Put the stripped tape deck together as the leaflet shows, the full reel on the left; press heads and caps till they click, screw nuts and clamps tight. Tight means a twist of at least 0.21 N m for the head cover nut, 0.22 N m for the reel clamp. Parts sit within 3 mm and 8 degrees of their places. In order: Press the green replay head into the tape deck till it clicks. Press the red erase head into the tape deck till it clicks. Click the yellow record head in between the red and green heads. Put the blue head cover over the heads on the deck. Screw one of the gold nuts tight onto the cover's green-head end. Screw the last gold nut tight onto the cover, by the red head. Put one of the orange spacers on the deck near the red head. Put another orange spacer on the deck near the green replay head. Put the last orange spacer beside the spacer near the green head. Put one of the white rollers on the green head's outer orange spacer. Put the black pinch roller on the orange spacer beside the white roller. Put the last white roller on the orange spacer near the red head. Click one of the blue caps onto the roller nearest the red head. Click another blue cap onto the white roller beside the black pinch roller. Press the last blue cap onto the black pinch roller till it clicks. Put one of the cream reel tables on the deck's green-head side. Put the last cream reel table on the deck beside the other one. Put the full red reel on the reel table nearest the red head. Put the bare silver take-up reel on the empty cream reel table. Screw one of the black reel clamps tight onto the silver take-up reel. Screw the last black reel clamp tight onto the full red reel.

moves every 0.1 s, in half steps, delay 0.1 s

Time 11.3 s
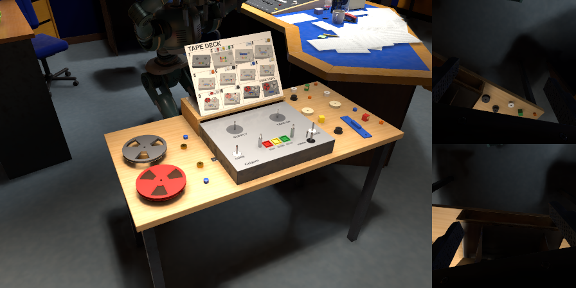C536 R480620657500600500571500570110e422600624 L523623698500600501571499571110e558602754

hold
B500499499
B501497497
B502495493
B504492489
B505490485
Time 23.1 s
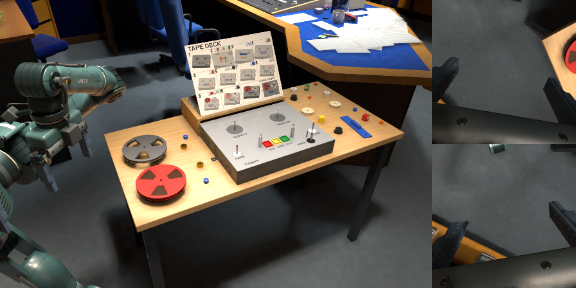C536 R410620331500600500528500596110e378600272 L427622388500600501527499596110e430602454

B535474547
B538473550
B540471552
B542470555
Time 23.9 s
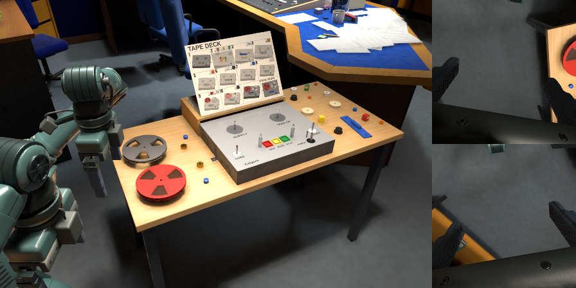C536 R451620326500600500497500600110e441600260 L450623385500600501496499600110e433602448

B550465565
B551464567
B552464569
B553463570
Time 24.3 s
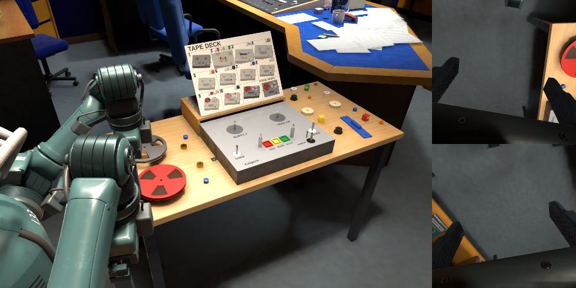C536 R477620329500600500477500597110e481600263 L464623387500600501477499597110e435602446

B554462570
B554462570
B554462571
B554462571
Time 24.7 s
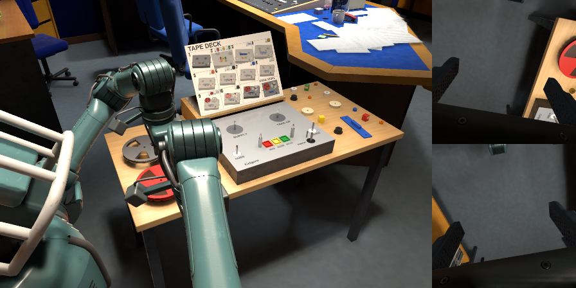C536 R504620338500600500458500591110e521600274 L479623392500600501457499590110e439602444

B555462572
B555462571
B554463571
B553463570
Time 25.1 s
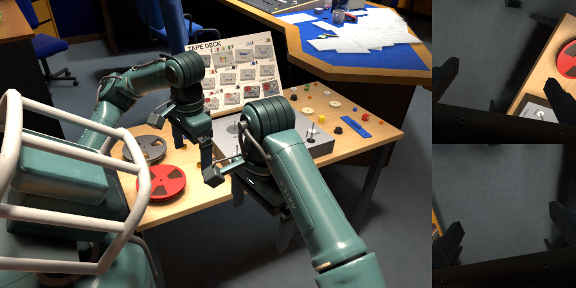C536 R529620353500600500440500580110e559600294 L493623401500600500439499579110e442602442

B553463569
B552463568
B551464567
B549465565
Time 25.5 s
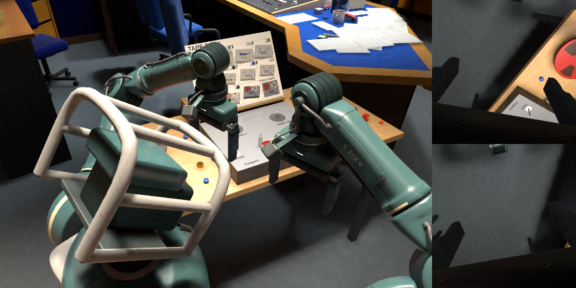C536 R549621371500600500425500566110e590600319 L504623411499600500424499565110e446602441

B548466564
B547467562
B545468560
B543469557
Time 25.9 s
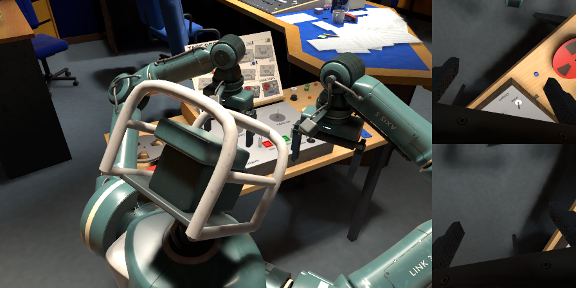C536 R563620392500600500414500550110e613600348 L512623422499600500413499550110e449602441

B541470554
B540471552
B538473550
B535475547
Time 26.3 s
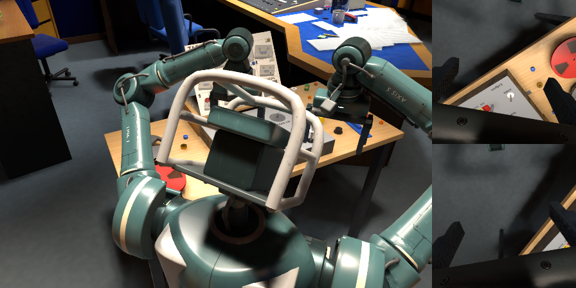C536 R573620411500600500407500536110e629600375 L518623433499600500406499535110e452602442

B532476543
B530477540
B527479537
B525482533
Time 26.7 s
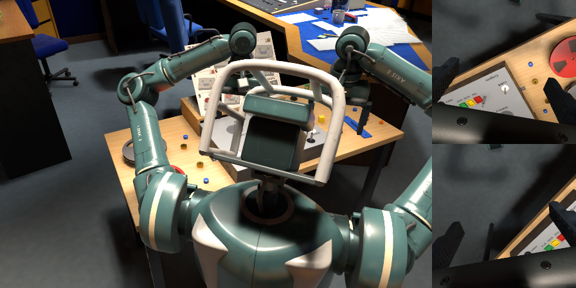C536 R578620427500600500403500524110e638600398 L520623442499600500403499523110e455602443

B522484530
B519485526
B516487522
B514489518
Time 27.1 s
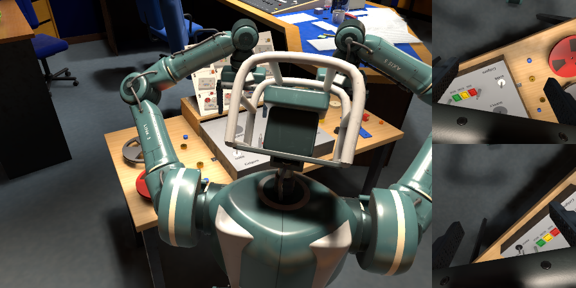C536 R580621439500600500401500516110e642600413 L521623449499600500401499515110e456602443

B511492515
B508494511
B505496507
hold
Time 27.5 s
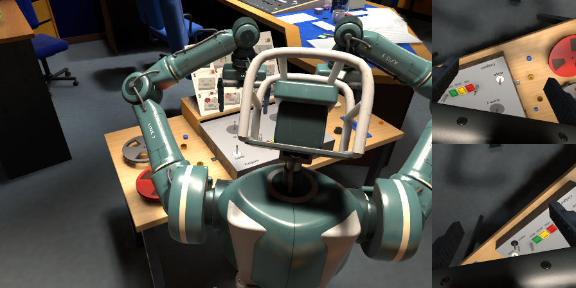C536 R581620444500600500401500512110e644600420 L522623452499600500401499511110e456602444

B501498503
B501495506
B501491512
B502488517
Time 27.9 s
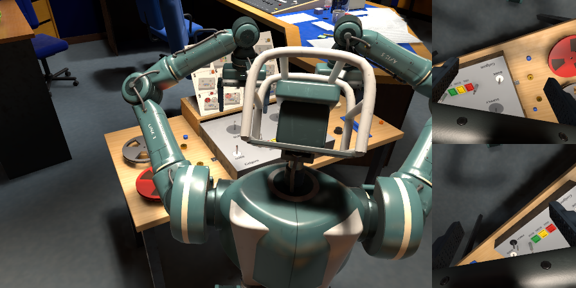C536 R581620445500600500401500510110e644600422 L522623452499600500400499510110e457602442

B503484522
B504480526
B505477531
B505474535
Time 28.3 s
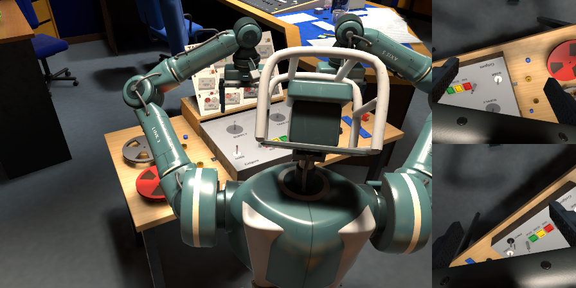C536 R583620448500600500400500503110e648600430 L524623451499600500400499503110e460602437

B506472538
B506469542
B507467545
B508465548
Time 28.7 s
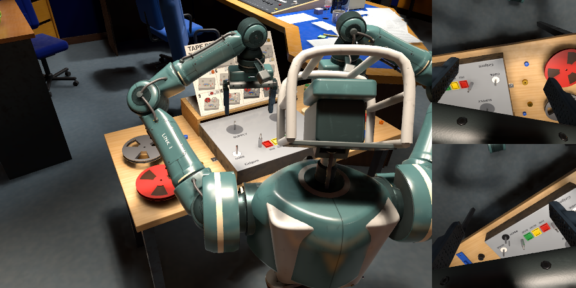C536 R586620454500600500400500492110e652600444 L526623449499600500400499491110e465602427

B508464549
B508462551
B508461553
B509461554
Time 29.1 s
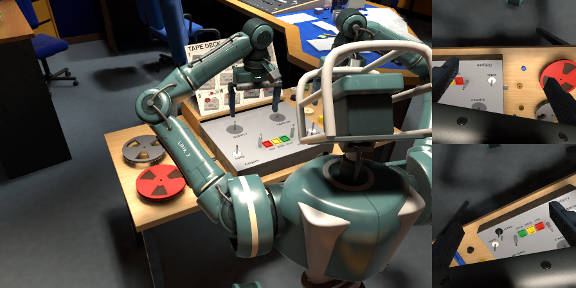C536 R588620461500600500403500477110e655600462 L530623448500600500403499476110e472602417

B509461554
B509461553
B508461553
B508462551
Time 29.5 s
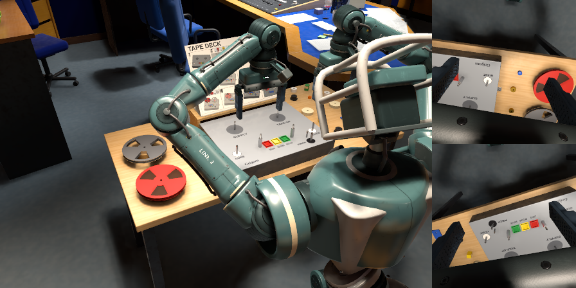C536 R589620470500600500408500462110e656600481 L534623448500600500408499461110e482602408

B508464550
B508465548
B507467545
B506469541
